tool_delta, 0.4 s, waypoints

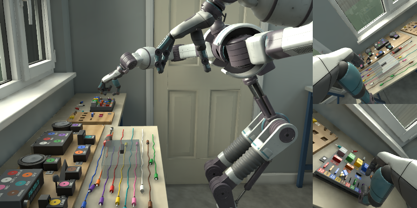R -293 416 1837, -5 99 13, -100 -5 3, 18, tips 23 31 133, 26 85 135, 8 54 93. L 85 118 921, 0 100 0, 100 0 -1, 119, tips 22 14 152, 30 -130 154, 6 -130 154. Base. Camera 487, 0 25 97, 100 0 0

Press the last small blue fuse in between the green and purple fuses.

R525503497500507461492t501505500i500495500m500500500 L500500500 B500500500
